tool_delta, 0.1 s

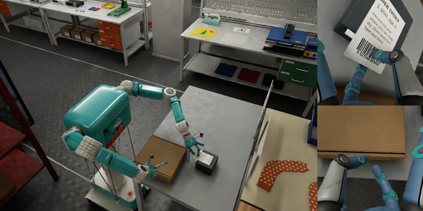R -62 1178 767, 29 74 60, 41 47 -78, 13, tips 0 -13 123, 93 0 111, 0 13 123, -91 0 113. L 219 1253 924, 44 76 -48, 65 -63 -42, 7, tips 0 13 124, 96 0 109, 0 -8 125, -94 0 111. Base. Camera 2131, -2 66 75, 100 3 0

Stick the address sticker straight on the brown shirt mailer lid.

R500500500500500500499t500500500i503500497m500500499r496500496 L500501501500500500493t500490496i498500502m500510493r501500500 B500500500
